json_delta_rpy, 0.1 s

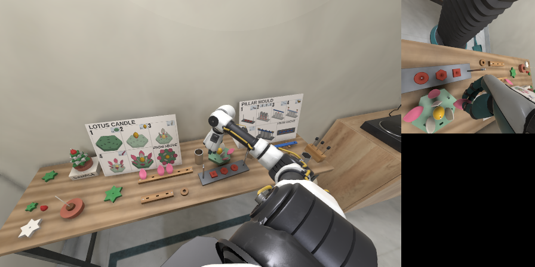R 403 -466 138, 33 -34 -88, -26 87 -43, 1, tips 15 40 124, 23 56 125, 6 55 124, -10 43 56, -22 42 51. Base. Head -42 42. Camera 53 -61 728, 55 -49 -68, -66 -75 0

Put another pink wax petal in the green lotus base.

{"arm": {"position": {"x": -0.1, "y": 0.4, "z": -7.7}, "rotation": {"roll": 0.0, "pitch": 0.7, "yaw": 0.5}, "grip": 0.00}}
